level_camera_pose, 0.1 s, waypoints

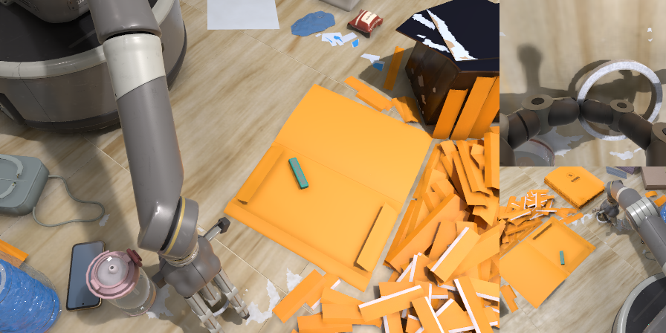R -112 795 217, 4 100 -4, 67 -6 -74, 1, tips 0 -16 157, 30 108 170, 0 8 159, -30 107 171. Camera 835, -1 85 53, 100 1 0
R472699304504600496567494426001t500500500i500500500m500500500r500500500

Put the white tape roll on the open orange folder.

R472697304504600496567495426000t500505497i500495503m500491495r500498501
